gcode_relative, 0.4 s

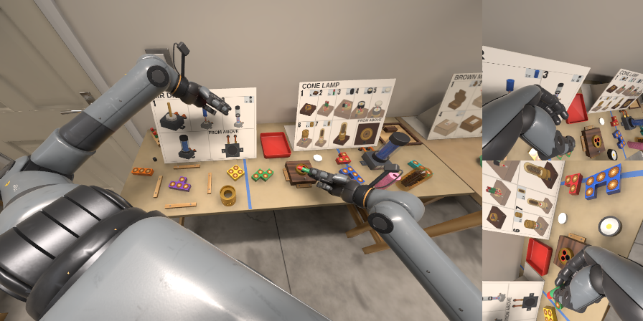R 502 -36 133, 3 100 -5, 58 -6 -81, 4, tips 17 37 123, 24 56 125, 6 58 124, -13 42 57. L 500 304 271, 10 -90 -43, -73 -36 58, 30, tips 17 -24 123, 26 -70 125, 6 -70 124, -13 -40 66. Base. Head 28 52. Camera 116 36 587, 54 29 -79, 48 -88 0

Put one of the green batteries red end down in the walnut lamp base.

T1 G91 G1 X10.7 Y2.5 Z2.9 A-11.5 B-4.4 C6.6 S0.0
T2 G91 G1 X-8.2 Y87.2 Z29.7 A8.7 B-3.8 C-0.1 S29.5
